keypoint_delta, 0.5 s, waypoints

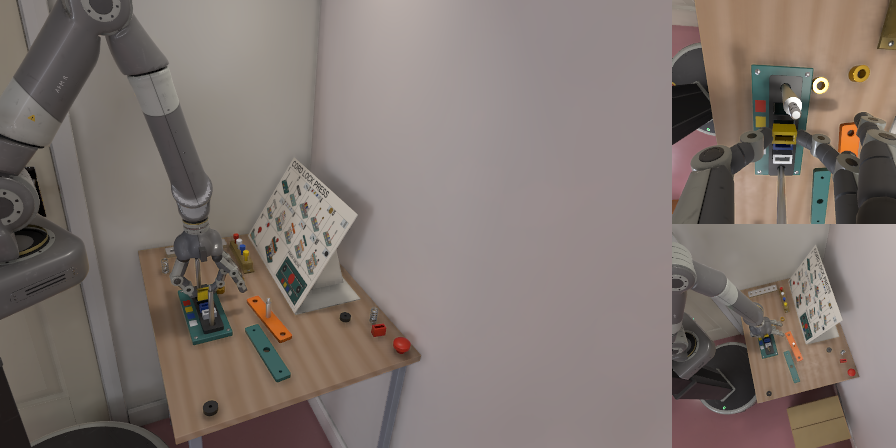R -283 690 919, 3 100 2, 89 -3 45, 27, tips 0 -26 175, 30 100 175, 0 25 177, -30 95 176. Base. Camera 1543, 4 46 89, 100 -9 0

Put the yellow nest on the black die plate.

R500507500513500506487501493t500511497i500500500m500484495r500500500 B500500500
